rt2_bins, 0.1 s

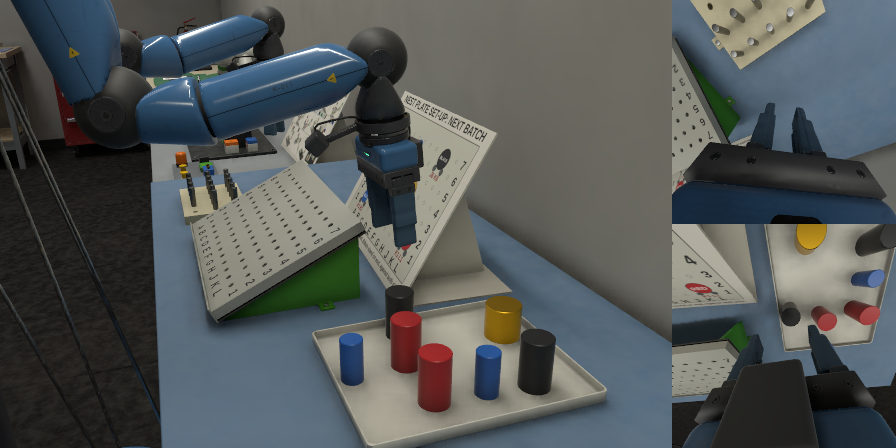R 501 -353 166, 10 -1 -100, -8 -100 0, 66. L 548 289 178, 0 0 -100, 74 67 0, 27. Base. Camera 123 -1048 474, 36 86 -36, 91 -40 -4

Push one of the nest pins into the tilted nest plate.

0 127 127 128 128 128 128 76 129 126 128 128 128 114 183 128 128 128
